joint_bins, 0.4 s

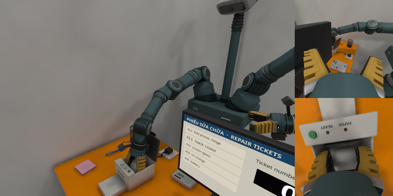R joints 0 93 33 27 115 -60 30, 775 -45 808, 22 -2 -97, -6 -100 1, 59. L joints 37 30 0 105 61 80 35, 507 298 1083, 34 -93 -15, -94 -34 -3, 87. Torso joints 134. Camera 1150 456 1356, -63 -70 -32, -75 66 1

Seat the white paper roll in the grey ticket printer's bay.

130 109 129 151 127 123 138 170 128 128 128 128 128 128 128 254 128
